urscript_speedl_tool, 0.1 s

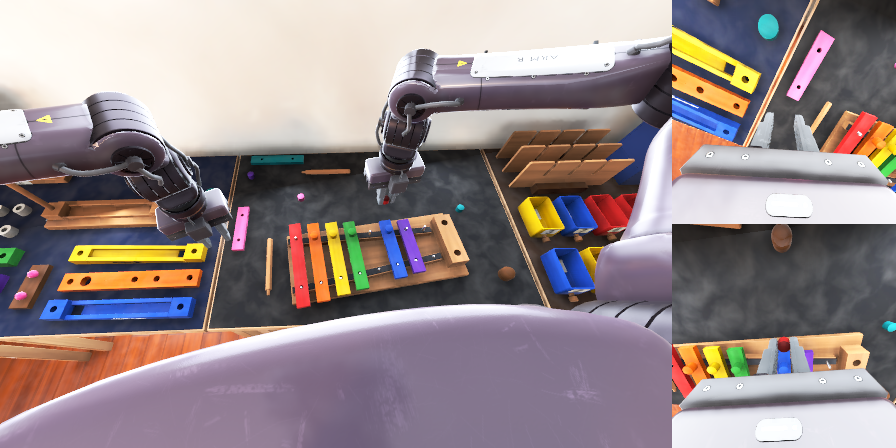R 119 515 364, 1 100 0, 98 -1 19, 17. L -253 502 251, 0 100 0, 91 0 41, 30. Base. Camera 1364, 0 87 49, 100 0 0

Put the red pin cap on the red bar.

speedl(in_tool([-0.058, -0.270, -0.001, 0.00, 0.00, 0.00]), a=5) # right
rq_move(255) # right
speedl(in_tool([0.002, -0.004, 0.001, 0.00, 0.00, 0.00]), a=5) # left
rq_move(186) # left
set_base([0.000, 0.000, 0.00])
